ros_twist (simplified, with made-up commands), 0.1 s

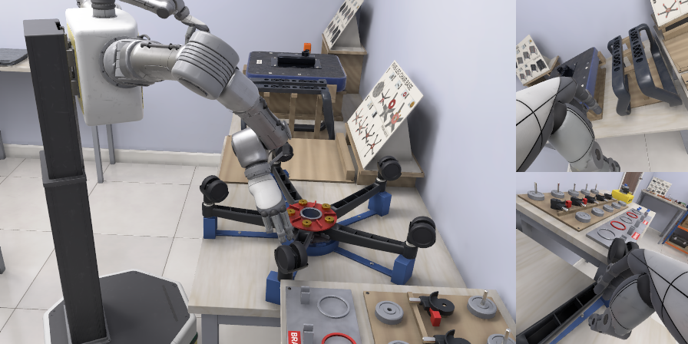R 358 -575 913, 27 -8 -96, -23 -97 1, 30, tips 15 27 134, 26 74 135, 7 74 135, -11 43 71. L 486 520 1093, 0 0 -100, -100 0 0, 53, tips 11 -4 134, 17 -98 136, 7 -47 80, -11 -44 71. Base. Camera -138 -1511 1620, 36 81 -46, 92 -39 4

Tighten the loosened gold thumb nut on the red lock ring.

right_twist: {linear: {x: 0.098, y: 0.060, z: -0.002}, angular: {x: 0.07, y: 0.28, z: 1.51}}
right_gripper: {position: 0.029}
right_thumb: {thumb_x: 0.000, thumb_y: 0.000, thumb_z: 0.000}
right_index: {index_x: 0.000, index_y: 0.000, index_z: 0.000}
right_middle: {middle_x: 0.000, middle_y: 0.000, middle_z: 0.000}
right_ring: {ring_x: 0.000, ring_y: 0.000, ring_z: 0.000}
left_twist: {linear: {x: 0.000, y: 0.000, z: 0.000}, angular: {x: 0.00, y: 0.00, z: 0.00}}
left_gripper: {position: 0.053}
left_thumb: {thumb_x: 0.000, thumb_y: 0.000, thumb_z: 0.000}
left_index: {index_x: 0.000, index_y: 0.000, index_z: 0.000}
left_middle: {middle_x: 0.000, middle_y: 0.000, middle_z: 0.000}
left_ring: {ring_x: 0.000, ring_y: 0.000, ring_z: 0.000}
cmd_vel: {linear: {x: 0.000, y: 0.000}, angular: {z: 0.00}}
